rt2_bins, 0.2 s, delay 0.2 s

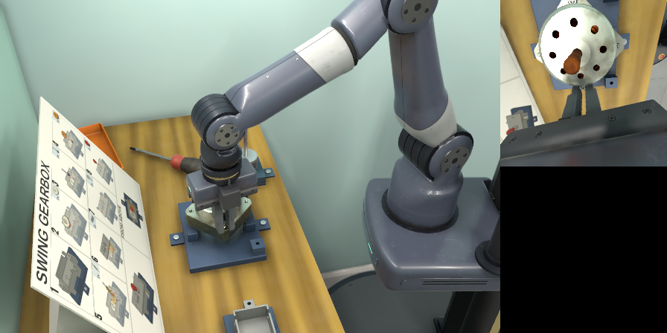R 475 183 84, 0 -1 -100, -91 -41 1, 9. Base. Camera 417 885 791, 1 -77 -63, -100 0 -1

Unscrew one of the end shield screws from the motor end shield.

0 129 129 128 128 128 66 198 128 128 128
